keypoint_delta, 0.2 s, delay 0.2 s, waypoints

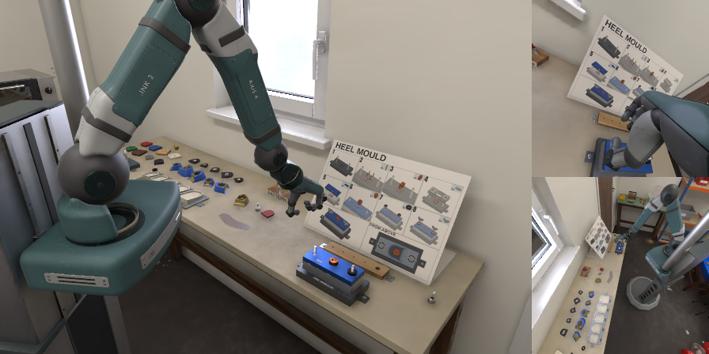R 96 520 862, -4 99 10, 92 0 40, 21, tips 16 22 106, 17 72 108, 6 43 74. Base. Camera 682, -1 43 90, 100 2 0

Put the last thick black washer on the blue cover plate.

R500500500496499497504499501t500500500i500500500m500500500 B466498566
